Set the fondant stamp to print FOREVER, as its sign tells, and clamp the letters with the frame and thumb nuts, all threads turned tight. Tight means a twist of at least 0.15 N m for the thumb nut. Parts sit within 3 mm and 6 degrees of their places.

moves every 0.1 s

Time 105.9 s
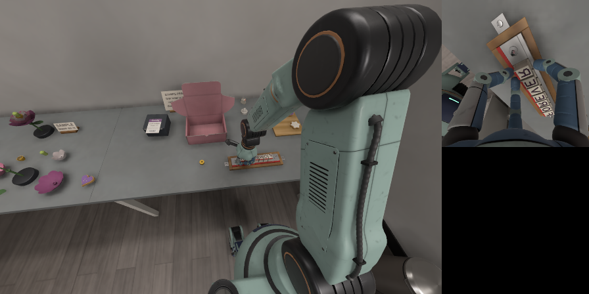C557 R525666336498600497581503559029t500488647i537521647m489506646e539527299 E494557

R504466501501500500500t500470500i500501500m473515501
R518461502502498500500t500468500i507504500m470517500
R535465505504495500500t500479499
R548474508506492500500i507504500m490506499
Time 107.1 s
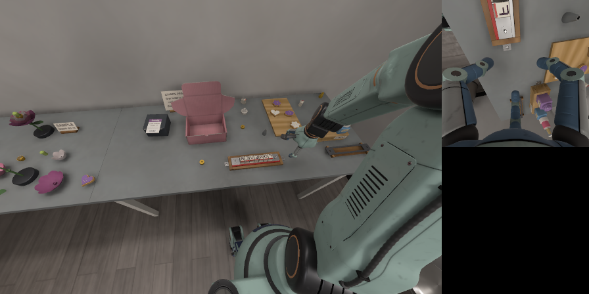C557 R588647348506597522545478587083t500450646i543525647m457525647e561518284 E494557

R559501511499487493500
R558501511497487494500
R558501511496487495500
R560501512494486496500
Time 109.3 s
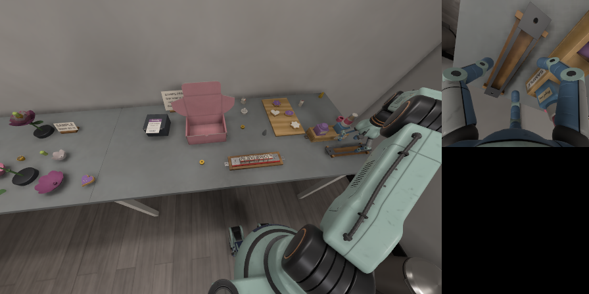C557 R667662362500600500488500599083t500450646i543525647m457525647e609565306 E494557

R501524502
R501519501
R500516500
R500513500
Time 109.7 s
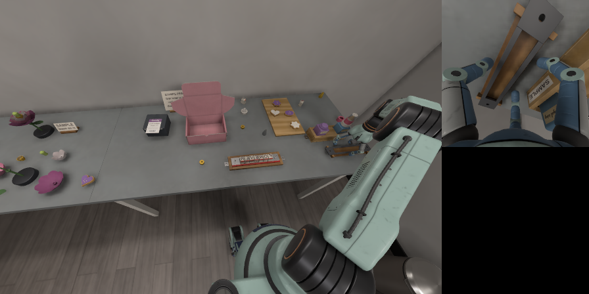C557 R667671363500600500488500599083t500450646i543525647m457525647e611571308 E494557

R500508500
hold
hold
Rt500510500i492495500m508495500
Rt500511500
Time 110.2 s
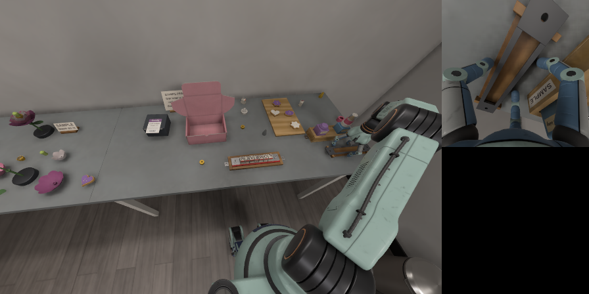C557 R667673363500600500488500599079t500453646i541524647m459524647e611572308 E494557

Rt500511500i492495500m507496500
Rt500508500i493496500m507496500
Rt500509500i492496499m506496500
Rt500510500i492495499m506496500
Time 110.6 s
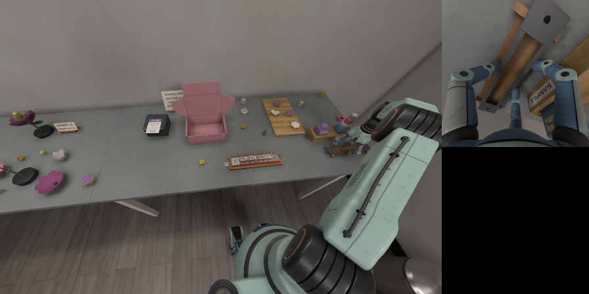C557 R667673363500600500488500599061t500462647i533520647m467520647e611572308 E494557

Rt500512498i492493498m506494499
Rt500514497i493491498m507492499
Rt500516496i494489498m507490498
Rt500516495i494488497m506489497
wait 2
R500482500
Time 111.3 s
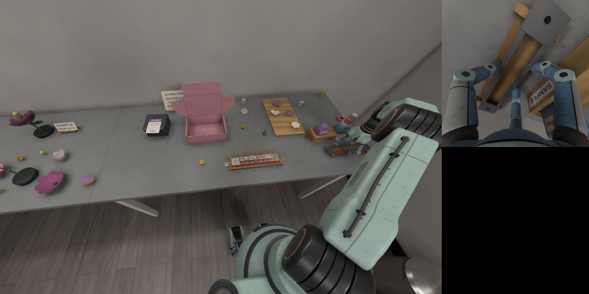C557 R667673363500600500488500599058t500463648i531520647m468520647e611572308 E494557

R497463499
R485454497502500499500
R470454495503500497500
R455465494504500496500
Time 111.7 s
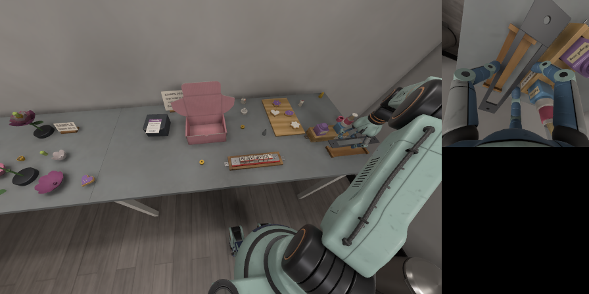C557 R658653362504600504488496599058t500463648i531520647m468520647e603554304 E494557

R446477492505500496500
R440487491506500497500
R438494490506500497500
R439499490505500498500
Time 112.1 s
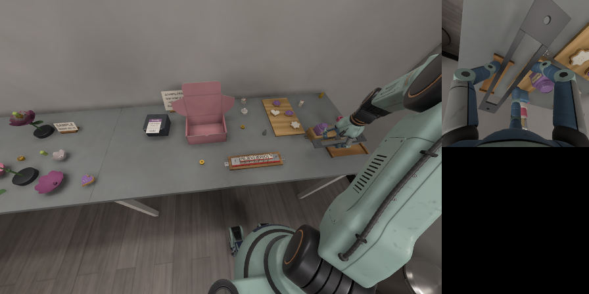C557 R632648358510599513488488598058t500463648i531520647m469520647e585533297 E494557

R438500490505499499500
R438501491504499500500
R440500491503500502500
R440500491501500503500
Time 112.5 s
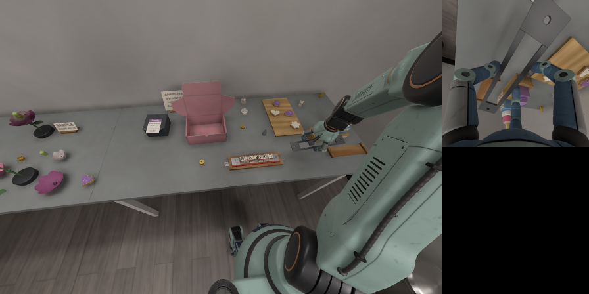C557 R605648353510598519487482598058t500463648i531520647m469520647e571524291 E494557

R440500491500500503500
R440500492498499504500
R439500492496499505500
R441500492495500505500
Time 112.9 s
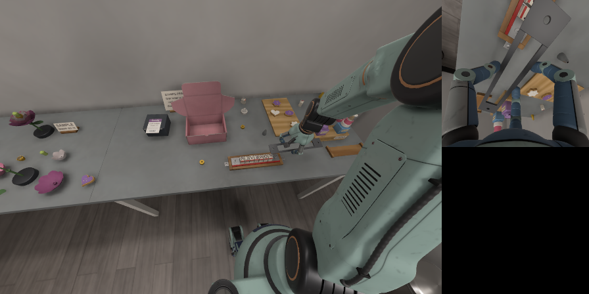C557 R578648349505599516488485598058t500463648i531520647m469520647e560519287 E494557

R441501492493500504500
R441503493492500503500
R441507493492500503500
R442515493493500502500
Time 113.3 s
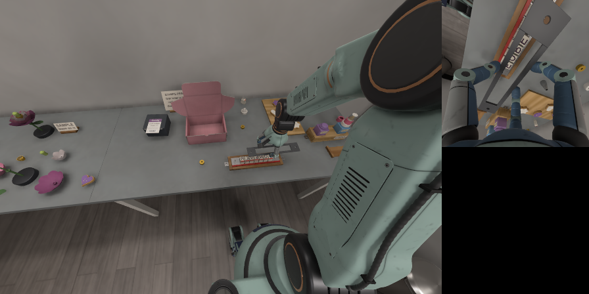C557 R554650346501600507488494599058t500463648i531520647m469520647e551519287 E494557

R448522494494500502500
R464529496496500501500
R481531498498500501500
R493520500499500501500
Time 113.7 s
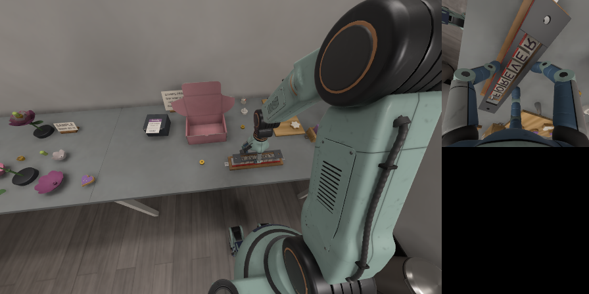C557 R538662343500600500488500599058t500463648i531520647m469520647e545525296 E494557

hold
hold
hold
hold
hold
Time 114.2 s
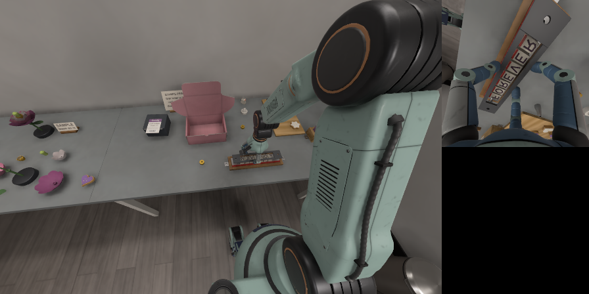C557 R538663343500600500488500599058t500463648i531520647m469520647e545526298 E494557

hold
R500503501
R500506501
R500508501
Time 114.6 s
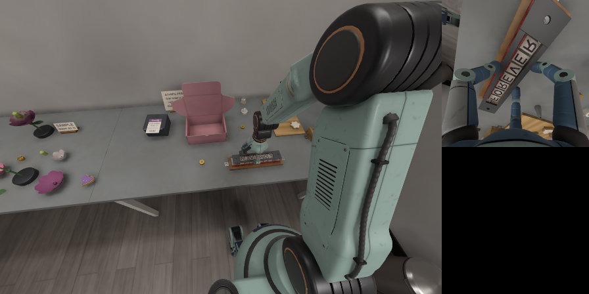C557 R538664344500600500488500599058t500463648i531520647m469520647e544527299 E494557

R500508500
R500508500
R500509500
R500510500
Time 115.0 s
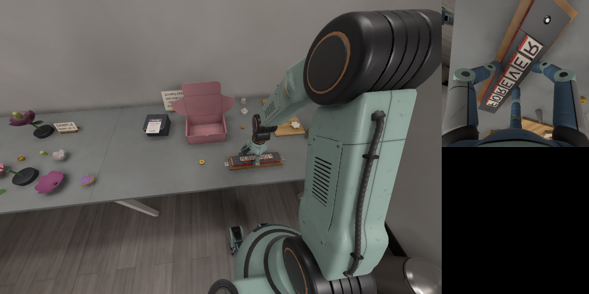C557 R538668344500600500488500599058t500463648i531520647m469520647e544529302 E494557

R500509500
R500505500
hold
hold
Rt500489499i507504500m493504500
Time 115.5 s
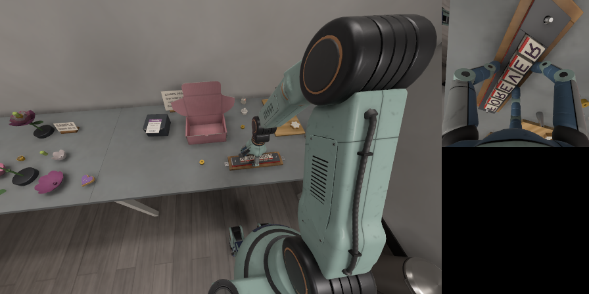C557 R538670344500600500488500599058t500463648i531520647m469520647e544531303 E494557

Rt500488500i508505501m492505501
Rt500487500i509505501m491505501
Rt500490500i508504500m492504500
Rt500498499i503501499m497501499
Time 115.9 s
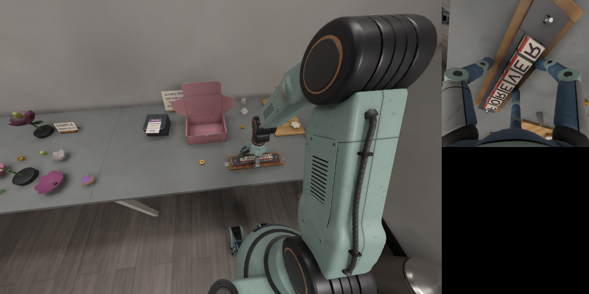C557 R538670344500600500488500599081t500449647i540525648m459525648e544531303 E494557

Rt500503499i501499499m500499499
Rt500505500
hold
hold
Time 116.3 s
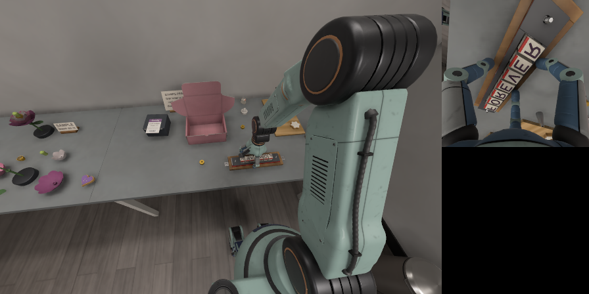C557 R538670344500600500488500599079t500453647i541524647m459524647e544531303 E494557

hold
R499482500t500506500i495497500m505497500
R496465500500497500500t500512500i490494500m510494500
R482461498503483500500t500512500i490494500m510494500
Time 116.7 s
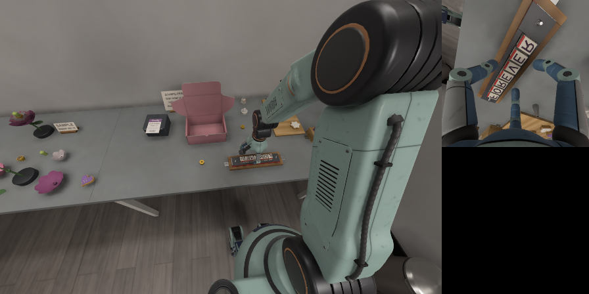C557 R536661344500600501483499599064t500461647i535520647m465520647e544526298 E494557

R467467497506468500500t500513500i490494500m510494500
R458476497507458500500t500502500i496497500m504497500
R455487496507453499500t500505498i494496498m506496498
R454494497506452499500t500505500i496498500m504498500
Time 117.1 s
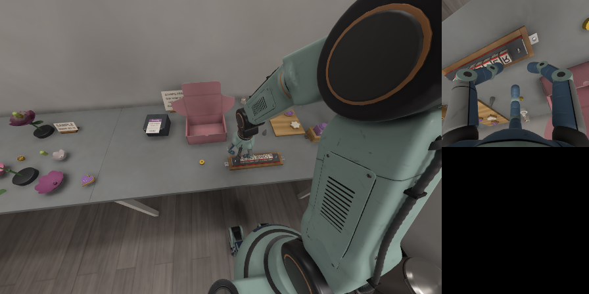C557 R518651342497599511427490568046t500469646i527515646m473515646e539520287 E494557

R453497497504452498500t500505500i496498500m504498500
R453499497503452497500t500500501i500500501m500500501
R454501497501453496500t500504498i494497498m506496498
R454502497498453495500t500501500i499500500m500499500
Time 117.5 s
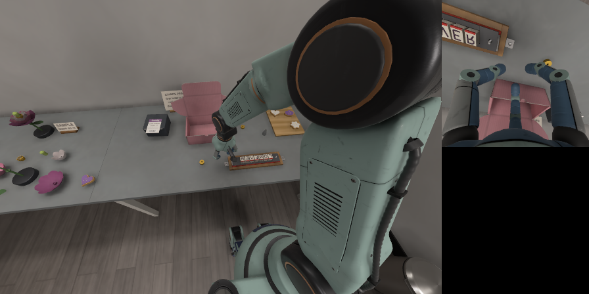C557 R497651341495599511400495500037t500474646i523513646m477513646e532521287 E494557

R453504497496452494500t500505499i495497499m505497499
R453509498495453495500t500508498i491495497m509495497
R455514498495456495500t500498501i501500501m499501501
R465522498496469497500
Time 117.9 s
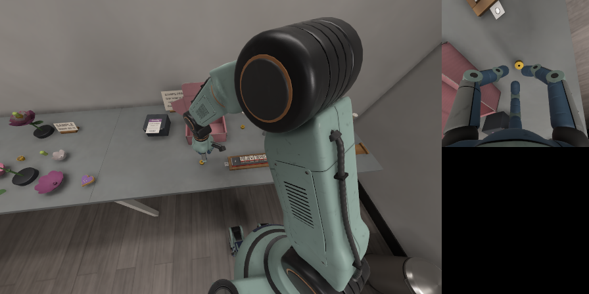C557 R477656339499600502422500438030t500476646i519511645m480511645e519529293 E494557

R479526499497484498500
R490517500499493500500t500498500
R497506500i501501500
hold
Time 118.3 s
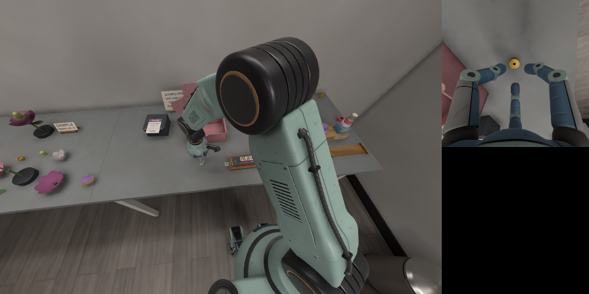C557 R473662339500600500428500430038t500473647i523513647m477513647e513535297 E494557

hold
hold
hold
hold
R500511501
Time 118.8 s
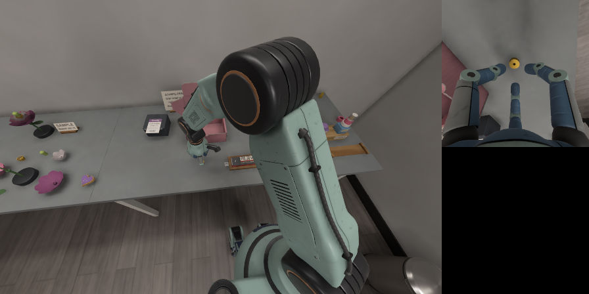C557 R473662339500600500428500430038t500473646i523514647m477513647e514535297 E494557

R499521502
R498523502
R499519501
R500515500
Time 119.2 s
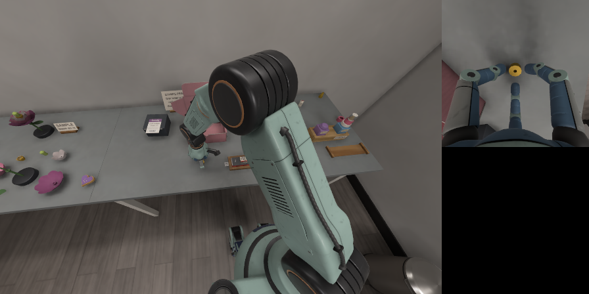C557 R472672339500600500428500431038t500473646i523514647m477513647e510540300 E494557

R500513500
R500507500
hold
hold
Rt500505500i496497500m505497500
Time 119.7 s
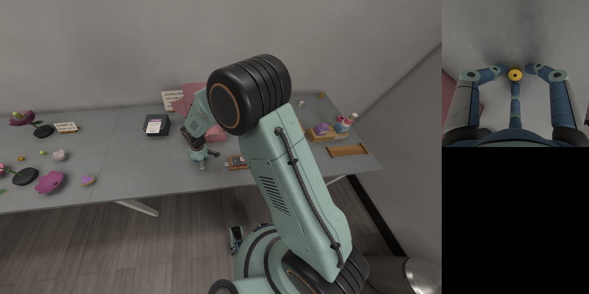C557 R472674339500600500428500431038t500473646i523514647m477513647e509542302 E494557

hold
Rt500505500i496497500m505497500
Rt500505500i495498500m505497500
Rt500505500i495498500m505497500
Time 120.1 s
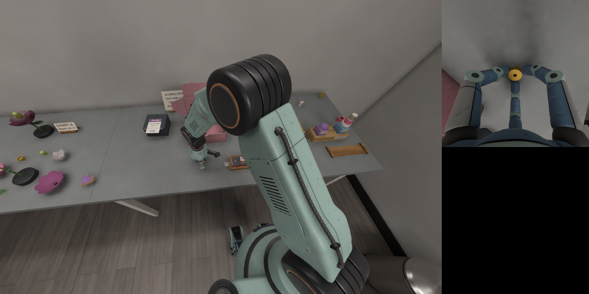C557 R472674339500600500428500431026t500479647i519510647m482510647e509542302 E494557

Rt500505500i495498500m505497500
Rt500501500i500499500m505497500
Rt500503499i496497498m504498498
R500501500t500507497i491494495m509495495
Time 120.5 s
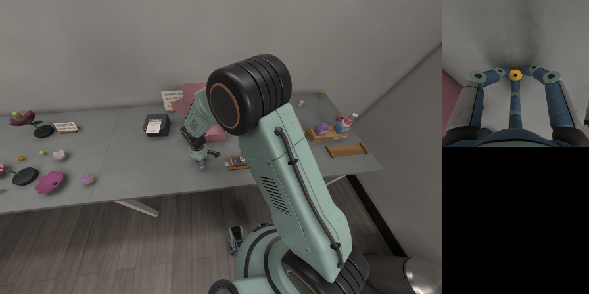C557 R472674339500600500428500431021t500481647i517510647m485508648e509542302 E494557

Rt500511495i485492492m513492492
Rt500511494m513492492
hold
hold
